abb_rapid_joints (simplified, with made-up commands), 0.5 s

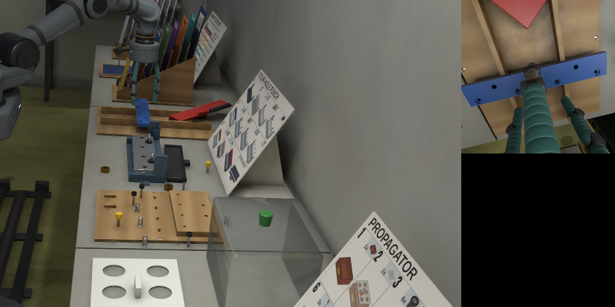R joints -58 18 55 53 -25 85 -14, 518 446 81, 0 0 -100, 50 -87 0, 80. Torso joints 712. Base. Camera 394 -1759 742, 19 92 -35, 98 -16 12
MoveAbsJ [-57.6,17.6,55.1,53.3,-24.7,84.9,-14.4], v10, fine, tool0;
g_MoveTo 80.3;
Set_torso [711.7];
Set_base [0.0,0.0,0.0];

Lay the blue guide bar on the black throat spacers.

MoveAbsJ [-59.4,19.9,57.9,57.1,-21.2,76.3,-12.2], v80, fine, tool0;
